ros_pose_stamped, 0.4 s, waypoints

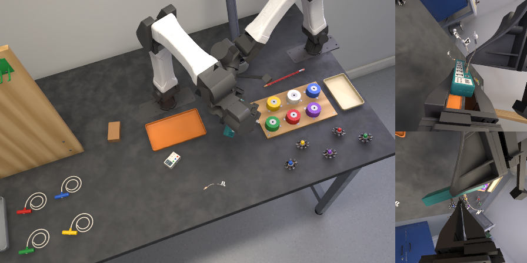R 308 -139 965, -1 57 -82, -54 69 48, 4. L 282 -144 940, 78 -52 -35, -5 -60 80, 29. Camera 802 -421 1863, -48 14 -87, 38 92 -6
right_pose: {position: {x: 0.3082, y: -0.1388, z: 0.9651}, orientation: {x: -0.271, y: 0.915, z: 0.288, w: 0.081}}
right_gripper: {position: 0.0042}
left_pose: {position: {x: 0.2823, y: -0.1444, z: 0.9403}, orientation: {x: 0.803, y: 0.172, z: 0.395, w: 0.411}}
left_gripper: {position: 0.0291}

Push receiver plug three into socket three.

right_pose: {position: {x: 0.3082, y: -0.1388, z: 0.9652}, orientation: {x: -0.271, y: 0.915, z: 0.288, w: 0.081}}
right_gripper: {position: 0.0000}
left_pose: {position: {x: 0.2823, y: -0.1444, z: 0.9404}, orientation: {x: 0.803, y: 0.173, z: 0.395, w: 0.411}}
left_gripper: {position: 0.0191}
